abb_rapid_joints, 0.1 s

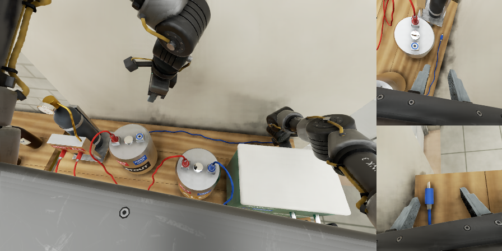R joints 59 13 -124 35 -55 -21 24, 564 -417 785, 13 -55 -83, -97 -24 0, 81. L joints 119 3 -128 114 -73 14 109, 472 196 1169, 9 43 -90, 98 12 15, 36. Torso joints 918. Base. Camera 117 12 1600, 50 9 -86, 18 -98 0
T_ROB_R: MoveAbsJ [59.1,13.1,-124.0,34.9,-54.7,-20.7,23.9], vmax, fine, tool0;
T_ROB_R: g_MoveTo 80.7;
T_ROB_L: MoveAbsJ [119.0,3.1,-128.0,114.2,-73.5,14.0,108.9], vmax, fine, tool0;
T_ROB_L: g_MoveTo 36.5;
Set_torso [917.6];
Set_base [0.0,0.0,0.0];

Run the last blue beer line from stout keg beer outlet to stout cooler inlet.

T_ROB_R: MoveAbsJ [57.5,11.7,-124.4,30.4,-53.1,-19.1,21.8], vmax, fine, tool0;
T_ROB_L: MoveAbsJ [119.0,3.1,-128.0,114.2,-73.4,14.0,108.8], vmax, fine, tool0;
Set_base [0.1,0.0,0.0];
